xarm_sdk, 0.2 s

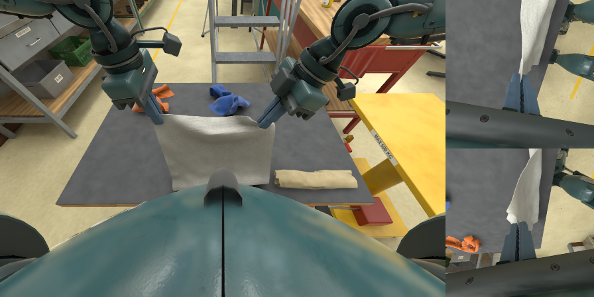R 371 -94 1028, -1 43 -90, -99 -13 -5, 2. L 374 145 1037, 0 -14 -99, -100 -1 0, 2. Base. Head 0 54. Camera 102 0 1299, 58 0 -81, 0 -100 0
right.set_servo_cartesian([371.0, -94.4, 1028.3, -176.7, 25.3, -81.3])
right.set_gripper_position(15)
left.set_servo_cartesian([374.5, 144.9, 1037.3, 179.9, -7.8, -89.3])
left.set_gripper_position(15)
base.move(0.0, 0.0, 0.0)
head.move(0.1, 54.4)

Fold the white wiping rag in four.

right.set_servo_cartesian([393.7, -94.3, 1007.0, -176.6, 25.3, -81.4])
right.set_gripper_position(0)
left.set_servo_cartesian([397.5, 145.0, 1016.2, 180.5, -7.7, -89.3])
left.set_gripper_position(3)
base.move(0.0, -0.1, 0.0)
